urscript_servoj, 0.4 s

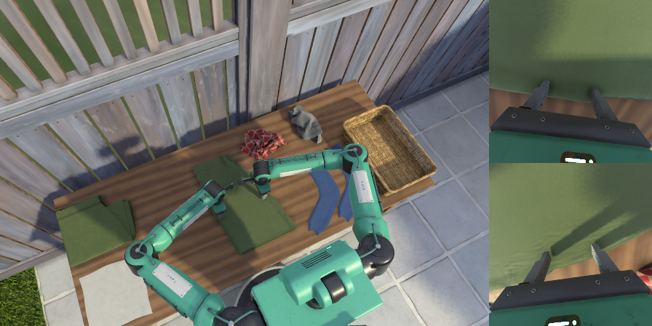R joints 76 30 -96 99 77 -79 -20, 559 -98 826, -1 1 -100, 100 0 -1, 76. L joints 76 32 -96 99 76 -80 -21, 562 116 826, -1 1 -100, -100 -1 1, 76. Torso joints 636. Base. Camera 72 227 2326, 39 -19 -90, -43 -90 1
servoj([1.3344, 0.5289, -1.6755, 1.7192, 1.3398, -1.3722, -0.3448]) # right
rq_move(79) # right
servoj([1.3344, 0.5571, -1.6740, 1.7238, 1.3321, -1.3899, -0.3630]) # left
rq_move(79) # left
set_torso([0.636])
set_base([0.000, 0.000, 0.0000])

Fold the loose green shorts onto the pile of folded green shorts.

servoj([1.3239, 0.5258, -1.6797, 1.7113, 1.3301, -1.3636, -0.3467]) # right
servoj([1.3243, 0.5546, -1.6778, 1.7160, 1.3234, -1.3813, -0.3658]) # left
set_base([0.000, 0.000, -0.0001])
